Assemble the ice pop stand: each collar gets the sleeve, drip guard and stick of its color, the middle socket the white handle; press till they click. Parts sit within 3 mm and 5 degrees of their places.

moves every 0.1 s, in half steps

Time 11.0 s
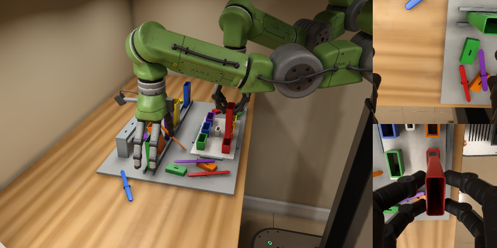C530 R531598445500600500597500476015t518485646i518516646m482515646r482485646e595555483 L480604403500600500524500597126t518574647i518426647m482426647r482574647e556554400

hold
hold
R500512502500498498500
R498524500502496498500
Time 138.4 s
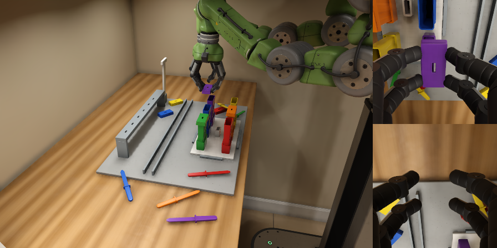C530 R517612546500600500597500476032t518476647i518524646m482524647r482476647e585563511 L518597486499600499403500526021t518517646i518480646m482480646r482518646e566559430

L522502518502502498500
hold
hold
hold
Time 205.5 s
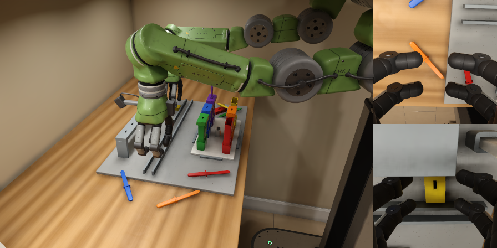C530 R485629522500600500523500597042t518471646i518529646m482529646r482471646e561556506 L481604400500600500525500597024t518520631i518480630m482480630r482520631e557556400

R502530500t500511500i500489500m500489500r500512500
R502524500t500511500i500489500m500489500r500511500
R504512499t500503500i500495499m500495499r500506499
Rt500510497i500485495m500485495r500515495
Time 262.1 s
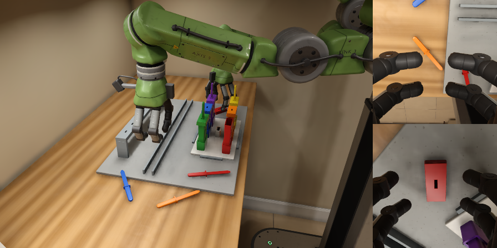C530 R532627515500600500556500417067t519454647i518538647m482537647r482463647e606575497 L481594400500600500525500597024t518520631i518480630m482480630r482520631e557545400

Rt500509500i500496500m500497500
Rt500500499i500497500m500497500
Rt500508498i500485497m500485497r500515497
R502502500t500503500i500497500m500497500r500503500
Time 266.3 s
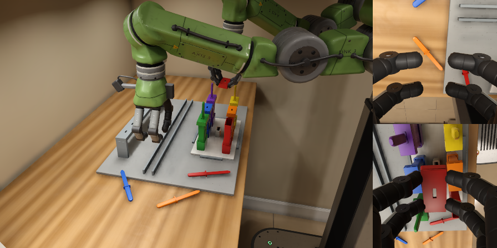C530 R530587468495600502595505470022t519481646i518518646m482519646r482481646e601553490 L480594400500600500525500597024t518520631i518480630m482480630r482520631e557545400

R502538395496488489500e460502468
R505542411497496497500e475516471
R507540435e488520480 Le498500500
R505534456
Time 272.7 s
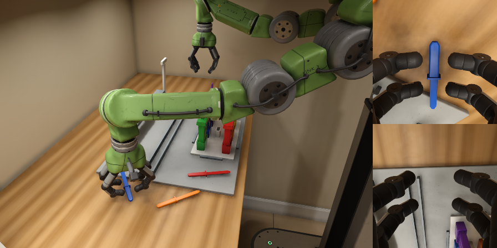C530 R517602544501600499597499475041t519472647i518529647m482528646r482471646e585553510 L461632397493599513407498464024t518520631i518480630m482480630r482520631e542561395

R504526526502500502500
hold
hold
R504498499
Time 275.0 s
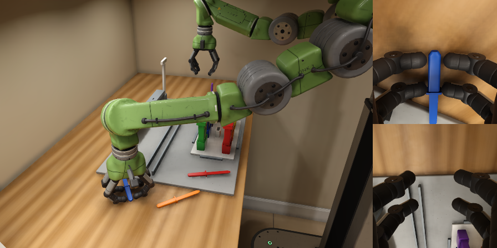C530 R517604546500600500597500475041t519472647i518529647m482528646r482471646e585555511 L461639398494599511407498464014t518515630i518485630m482485630r482515631e540561396

Lt500498500i500504501m500505500r500495500
Lt500497501i500504501m500500499r500499500
Lt500497501i500499501m500499500
Lt500501500i500501500m500503499r500497499
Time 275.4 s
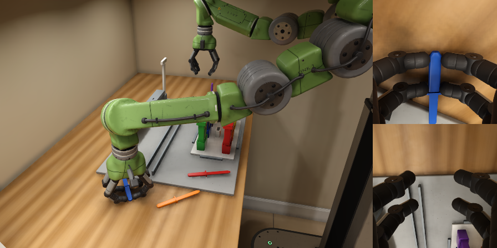C530 R517604546500600500597500475041t519472647i518529647m482528646r482471646e585555511 L461639398494599511407498464009t518513631i518487631m482486631r482513631e540561396

Lt500499498i500505497m500508497r500493496
Lt500496497i500510495m500512494r500489494
Lt500495497i500510495m500511494r500488494
L504496501500500502500
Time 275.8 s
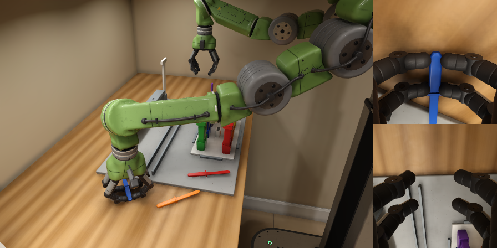C530 R517604546500600500597500475041t519472647i518529647m482528646r482471646e585555511 L461639398494599511407498464008t518512629i518488629m482488630r482512630e540561396

Re498498500 L508472507502500508500e528522504
L514444517502502518500
L528432537497504535500
L542430554494506548500m500511494
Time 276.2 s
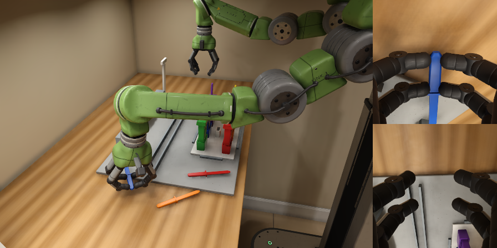C530 R517604546500600500597500475041t519472647i518529647m482528646r482471646e585555511 L463630402480597511408484465008t518512629i518488630m482487631r482512631e554568398

L554432568484512559500
L556432578472518567500
L554436578460526570500
L548440571453534567500
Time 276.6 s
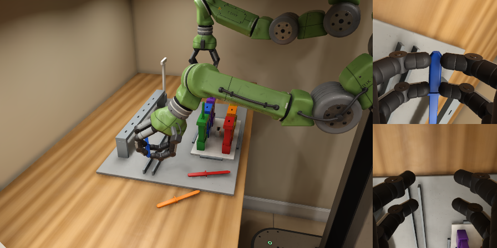C530 R518604546500600499597500475041t519472647i518529647m482528646r482471646e584555511 L473615417438578498423438485008t518512629i518488630m482487631r482512631e586577401

L544446564448540564500
L541450559448544560500
L538454555447546558500
L538454553447548558500
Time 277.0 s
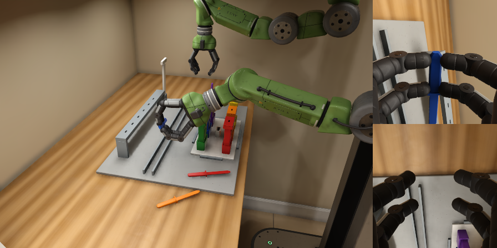C530 R517604546500600500597500475041t519472647i518529647m482528646r482471646e584555511 L481603430409542498460415534008t518512629i518488630m482487631r482512631e604578392

L536456552449550558500
L535458550453548559500
L541456559447540550500
L549444573436526536500
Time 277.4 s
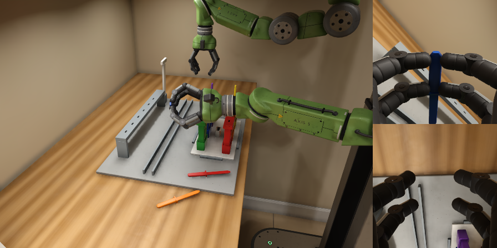C530 R517604546500600500597500475041t519472647i518529647m482528646r482471646e584555511 L489593442402507521510430570008t518512629i518488630m482487631r482512631e612579384

L554438580430512525500
L565444582429506521500
L574460578434504518500
L578478567444502514500
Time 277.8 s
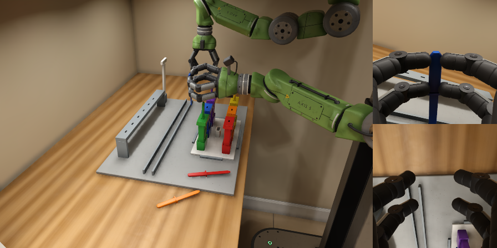C530 R517604546500600500597500475041t519472647i518529647m482528646r482471646e584555511 L502581460403503524523476594008t518512629i518488630m482487631r482512631e604577379

L571494554459502511500
L558504541475502507500
L538506525486502503500
L517502511
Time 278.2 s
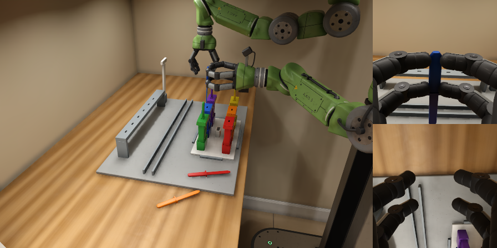C530 R517604546500600500597500475041t519472647i518529647m482528646r482471646e584555511 L515581469403503525525499597008t518512629i518488630m482487631r482512631e597577380

hold
L502500500500500500500
hold
hold
L501504496502508502500e507482486
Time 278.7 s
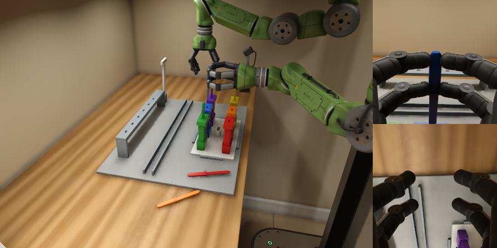C530 R517604546500600500597500475041t519472647i518529647m482528646r482471646e584555511 L515581470403504525525500597008t518512629i518488630m482487631r482512631e597577380

L503508493502514502500
L503514493502510500500
L503516495
L502514498
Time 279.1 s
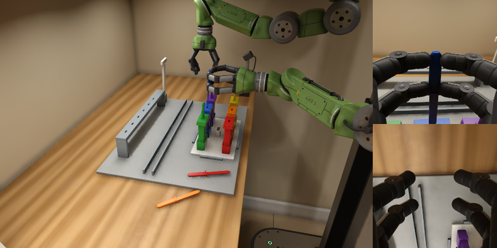C530 R517604546500600500597500475041t519472647i518529647m482528646r482471646e585554511 L515584469405503531531498595008t518512629i518488630m482487631r482512631e599574377

L502512500
L502506500
hold
hold
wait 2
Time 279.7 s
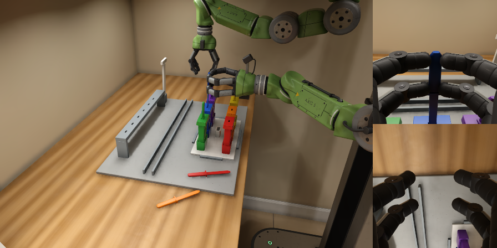C530 R517604546500600500597500475041t519472647i518529647m482528646r482471646e585554511 L515586469405503531531498595008t518512629i518488630m482487631r482512631e599575377

hold
L502500498t500496498i500510494r500490495
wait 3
L502518498
L502540498
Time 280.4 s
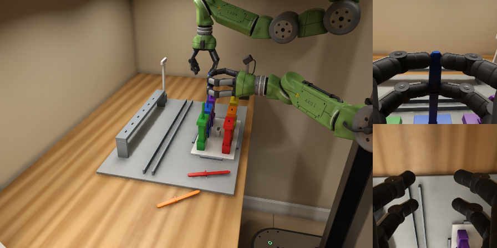C530 R517604546500600500597500475041t519472647i518529647m482528646r482471646e585554511 L515587469405503531531498595008t518512629i518488630m482487631r482512631e599575377

L502552500
L502554500
L502546500
L502532500
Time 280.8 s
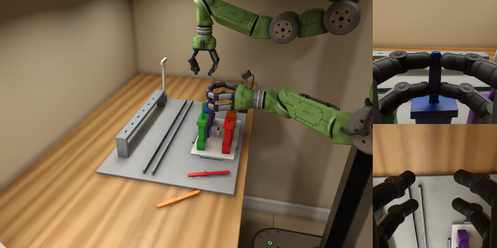C530 R517604546500600500597500475041t519472647i518529647m482528646r482471646e585554511 L515599469405503531531499595008t518512629i518488630m482487631r482512631e598577379

L502516500
L502508498
hold
hold
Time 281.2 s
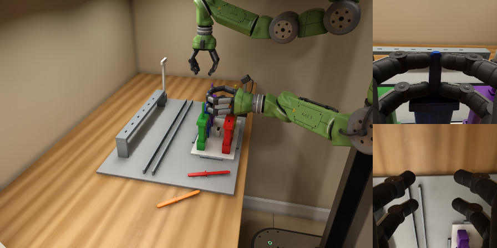C530 R517604546500600500597500475041t519472647i518529647m482528646r482471646e585554511 L515601469405503531531498595008t518512629i518488630m482487631r482512631e598577379

hold
hold
Lt500498499i500505497m500506497r500495498
Lt500501500i500501500m500501500r500499500
Li500499500m500499500r500501500
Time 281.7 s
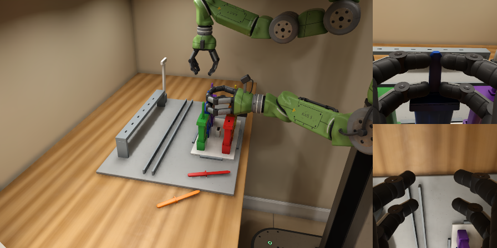C530 R517604546500600500597500475041t519472647i518529647m482528646r482471646e585554511 L515601469405503531531498595009t518513630i518488630m482487631r482513631e598577379

Lt500501500i500498500m500498500r500501500
Lt500502500i500497500m500497500r500502500
Lt500503500i500497500m500497500r500503500
Li500497500
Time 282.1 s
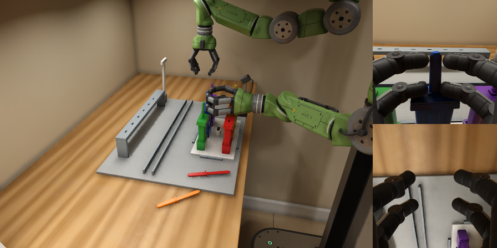C530 R517604546500600500597500475041t519472647i518529647m482528646r482471646e585554511 L515601469405503531531498595014t518515630i518486630m482485631r482515631e598577379

Lm500498499r500503499
Li500498500
Lt500501501m500499500
L500500500500496500500i500499501
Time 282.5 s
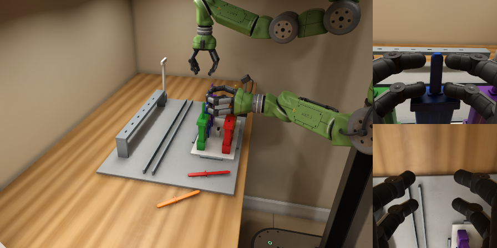C530 R517604546500600500597500475041t519472647i518529647m482528646r482471646e585554511 L515601469405503531531499595018t518517630i518483630m482483630r482517630e598577379

L494500501498488500500
L493500504498488500500
L497500503498494500500
hold
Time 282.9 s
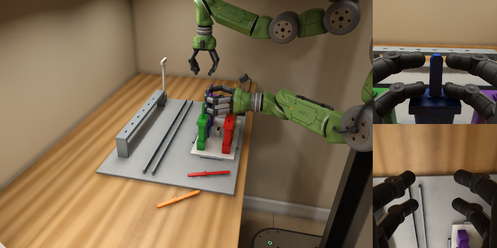C530 R517604546500600500597500475041t519472647i518529647m482528646r482471646e585554511 L513602469403503524524500597019t518518631i518483631m482483631r482518630e597578383

hold
L503498497t500497500i500503500m500503500r500498500
Lt500494500i500505500m500505500r500495500
Li500505500m500505500
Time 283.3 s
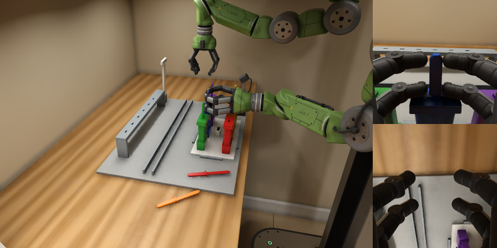C530 R517604546500600500597500475041t519472647i518529647m482528646r482471646e585554511 L514601469403503525525500597012t518514631i518486631m482486631r482515630e597578383

Lt500496500i500505500m500505500r500495500
Lt500502499i500501499m500501499r500499500
Lt500496496i500510494m500509494r500491495
Lt500490492i500518488m500518488r500483489
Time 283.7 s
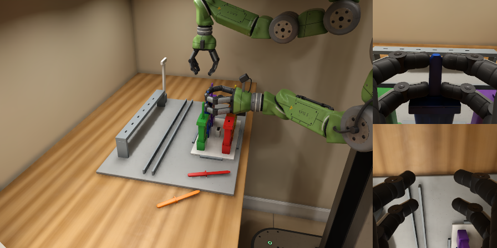C530 R517604546500600500597500475041t519472647i518529647m482528646r482471646e585554511 L514601469403503525525500597008t518513629i518489630m482488630r482513630e597578383

Lt500485490i500522484m500523484r500478484
Lt500486492i500520487m500521486r500479486
hold
Lt500488493
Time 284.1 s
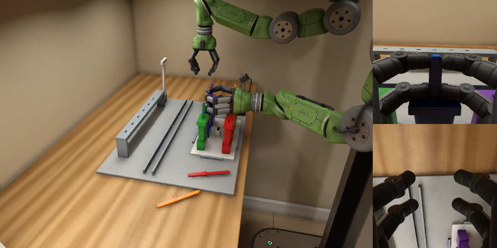C530 R517604546500600500597500475041t519472647i518529647m482528646r482471646e585554511 L514601469403503525525500597006t518511629i518489629m482489629r482512629e597578383

hold
hold
L502500498500502500500
L502500498500504500500
L502508498
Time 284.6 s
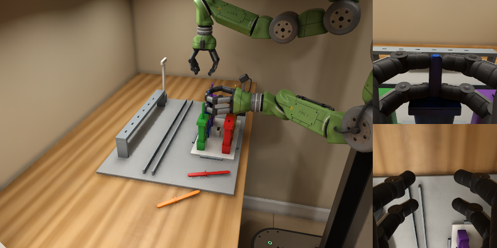C530 R517604546500600500597500475041t519472647i518529647m482528646r482471646e585554511 L514601469403503526526500597006t518512629i518489629m482489629r482512629e597578382

L502518500
L502524498
L501528496t501487492i500520486m500521486
L501528494
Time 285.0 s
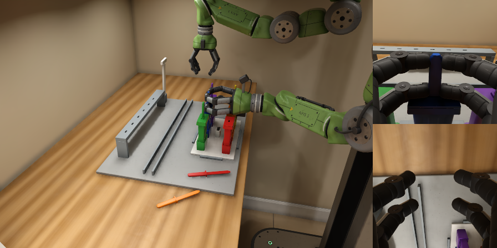C530 R518604546500600500597500475041t519472647i518529647m482528646r482471646e584554511 L514602470404503527527499596006t518511629i518489629m482488629r482512628e597578383

hold
L499514494
L499504494
L501502496
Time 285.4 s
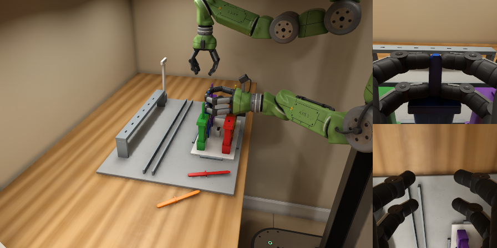C530 R517604546500600500597500475041t519472647i518529647m482528646r482471646e584554511 L514602469404504527527500596006t519511629i518489629m482489629r482512629e597578382

hold
hold
hold
L502498498500500500500
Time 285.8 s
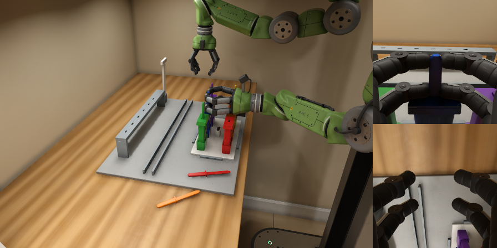C530 R517604546500600500597500475041t519472647i518529647m482528646r482471646e584554511 L514602469404504526526500596006t519511629i518489629m482489629r482512629e597578382

hold
hold
hold
L504500499
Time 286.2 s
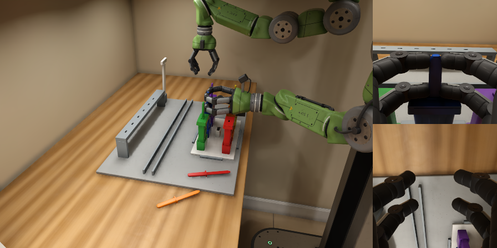C530 R517604546500600500597500475041t519472647i518529647m482528646r482471646e584554511 L513602469404504527527500596006t519511629i518489629m482489629r482512629e597578382

hold
Lt500494496i500511494m500512494r500489494
L502502498t500499500i500501500m500501500r500499500
L501504496t500501500i500499500m500499500r500501500
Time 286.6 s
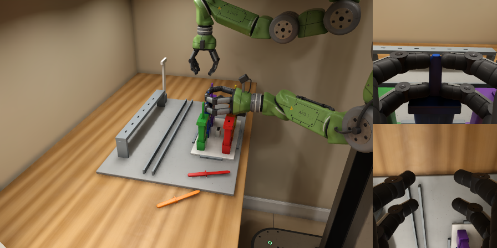C530 R517604546500600500597500475041t519472647i518529647m482528646r482471646e585554511 L514602469404504527527500596007t519512629i518489630m482488630r482513629e597578382

Lt500501500
Lt500502499i500499499m500499499r500501499
L502502498500500502500t500502499i500498499m500498499r500502499
Lt500506500i500493500m500494500r500505500
